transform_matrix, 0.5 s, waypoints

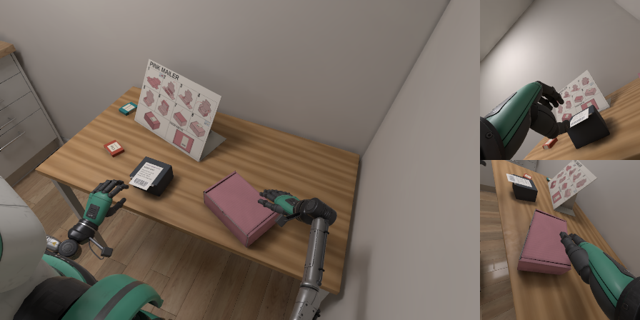R 506 -368 127, -10 11 -99, 72 69 1, 29, tips 55 104 74, 27 143 97, 4 153 102, -17 145 97, -40 123 85. L 396 132 131, 87 0 -49, -49 -2 -87, 36, tips 15 -21 124, 21 -72 125, 4 -73 125, -13 -73 121, -27 -75 109. Base. Camera 7 -389 937, 64 20 -74, 37 -93 6
right matrix: -0.687 0.720 -0.100 0.506 0.711 0.694 0.111 -0.368 0.149 0.005 -0.989 0.127; gripper: 0.029; thumb: 0.055 0.104 0.074; index: 0.027 0.143 0.097; middle: 0.004 0.153 0.102; ring: -0.017 0.145 0.097; little: -0.040 0.123 0.085
left matrix: 0.011 -0.487 0.873 0.396 -1.000 -0.019 0.002 0.132 0.016 -0.873 -0.487 0.131; gripper: 0.036; thumb: 0.015 -0.021 0.124; index: 0.021 -0.072 0.125; middle: 0.004 -0.073 0.125; ring: -0.013 -0.073 0.121; little: -0.027 -0.075 0.109
base: 0.000 0.000 0.000

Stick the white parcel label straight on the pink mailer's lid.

right matrix: -0.687 0.720 -0.100 0.507 0.711 0.694 0.111 -0.369 0.149 0.005 -0.989 0.127; ring: -0.017 0.144 0.098
left matrix: 0.011 -0.488 0.873 0.463 -1.000 -0.018 0.003 0.136 0.014 -0.873 -0.488 0.080; index: 0.021 -0.072 0.126
